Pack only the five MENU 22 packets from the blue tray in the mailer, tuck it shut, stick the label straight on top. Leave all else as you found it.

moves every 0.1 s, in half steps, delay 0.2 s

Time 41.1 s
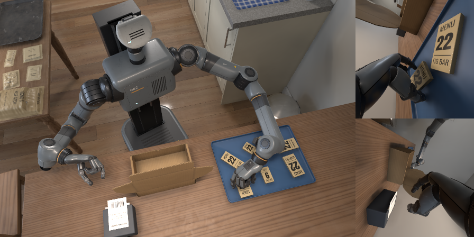C562 R414748318548533419587485546019t517522624i526571625m506544575r487540567e367785410 L565780320511587452594507535049t516498624i528409625m506456575r487460567e574741433

hold
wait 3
Lt501498500i500503500
Lt500492500i499508500
Lt500488500i499512500
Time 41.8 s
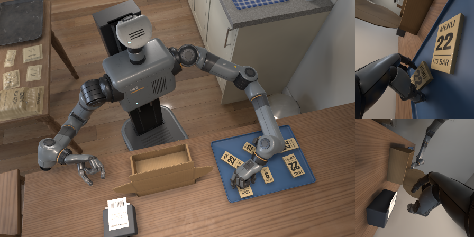C562 R414748318548533419587485546019t517522624i526571625m506544575r487540567e367785410 L565780320511587453594507535049t517498624i528410625m506456575r487460567e574741433

Lt500489500i499512500
Lt500490500i499505500
Lt501501500i500501500
Lt501500500i500502500m500500499r500500499
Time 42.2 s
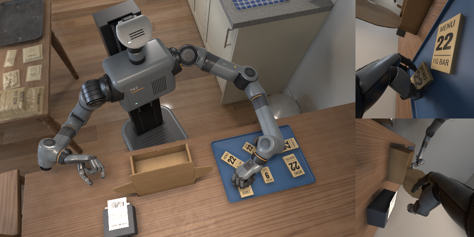C562 R414748318548533419587485546019t517522624i526571625m506544575r487540567e367785410 L565780320511587453594507535033t516488624i527420625m506456575r487460567e574741433

L500498500t500501500i500501500m500500499r500500499
L500496500i500499500m500500501r500500501
L500494500t500501500m500500501r500500501
L500492500t500502500i500498500
L500488500t500503500i500497500
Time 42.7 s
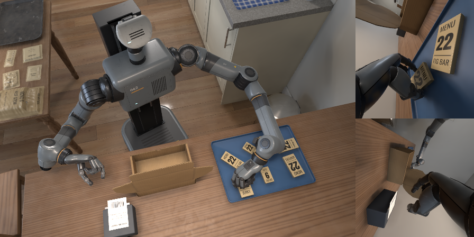C562 R414748318548533419587485546019t517522624i526571625m506544575r487540567e367785410 L565780320511587453594507535036t516490624i527419625m506456575r487460567e574741433

L500484500t500506500i501493500
L500482500t500507500i501491500
L500482500t500505500m500500499r500500499
L499488502
